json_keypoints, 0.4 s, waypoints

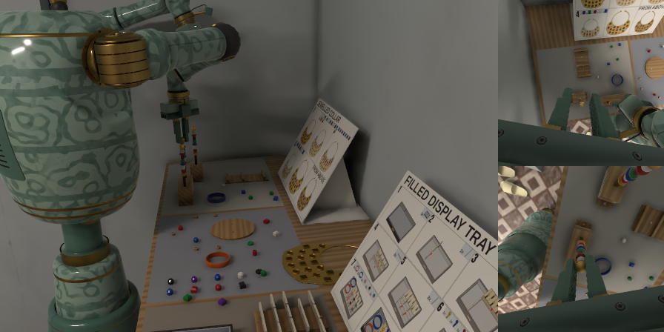R 398 63 183, 0 0 -100, 99 -17 0, 15. L 557 124 408, 19 -34 -92, -86 -50 0, 26. Base. Camera -505 -1140 591, 67 67 -32, 70 -71 -4
{"right": {"points": [397.7, 62.4, 303.3, 380.8, 65.5, 183.3, 414.9, 59.8, 183.4]}, "left": {"points": [533.8, 164.7, 518.6, 536.9, 112.6, 408.0, 577.0, 136.0, 407.9]}, "base": [0.0, 0.0, 0.000]}

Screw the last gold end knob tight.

{"right": {"points": [397.9, 62.7, 302.8, 390.6, 74.7, 182.9, 404.9, 51.3, 182.8]}, "left": {"points": [533.8, 164.4, 518.6, 536.9, 112.4, 408.0, 577.0, 135.8, 407.9]}}
